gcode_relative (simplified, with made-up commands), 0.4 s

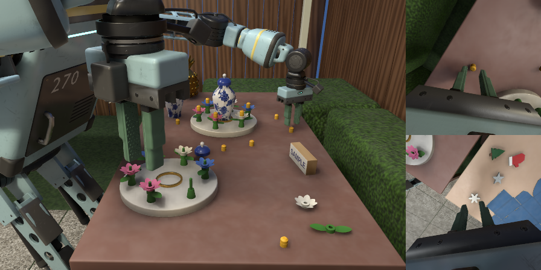R 483 -380 282, 0 0 -100, 94 -35 0, 27. L 626 414 42, 0 0 -100, -75 -66 0, 28. Base. Camera 657 -695 461, -28 87 -40, 95 30 -1

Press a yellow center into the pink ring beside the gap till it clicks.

T2 G91 G1 X0.9 Y0.1 Z-21.8
